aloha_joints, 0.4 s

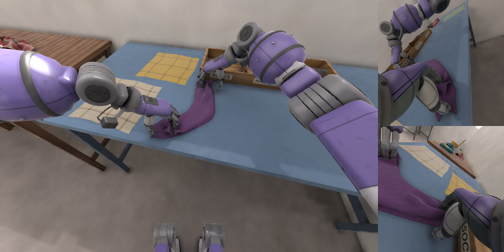R joints 107 20 -55 48 87 -75 -54, 679 -96 18, 1 0 -100, 30 95 0, 54, tips 15 12 125, 21 81 125, 4 81 125, -13 82 121. L joints 130 56 -107 123 86 -40 -2, 447 86 17, 0 -1 -100, -37 93 -1, 56, tips 15 -11 125, 21 -82 125, 4 -82 125, -12 -83 122. Torso joints 282. Base. Head 0 54. Camera 196 0 374, 59 0 -81, 0 -100 0
[2.270, 0.985, -1.870, 2.153, 1.504, -0.700, -0.037, 0.58, 0.015, -0.011, 0.125, 0.021, -0.082, 0.125, 0.004, -0.082, 0.125, -0.012, -0.083, 0.122, 1.864, 0.344, -0.955, 0.829, 1.518, -1.308, -0.948, 0.56, 0.015, 0.012, 0.125, 0.021, 0.081, 0.125, 0.004, 0.081, 0.125, -0.013, 0.082, 0.121, 0.282, 0.000, 0.000, 0.000, -0.001, 0.943]

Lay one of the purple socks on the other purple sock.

[2.296, 0.977, -1.848, 2.151, 1.545, -0.739, -0.048, 0.51, 0.015, -0.015, 0.124, 0.021, -0.078, 0.125, 0.004, -0.079, 0.125, -0.012, -0.078, 0.122, 1.864, 0.342, -0.958, 0.823, 1.515, -1.309, -0.949, 0.56, 0.015, 0.012, 0.125, 0.020, 0.080, 0.125, 0.003, 0.081, 0.125, -0.013, 0.082, 0.121, 0.282, 0.000, 0.000, 0.000, -0.002, 0.942]
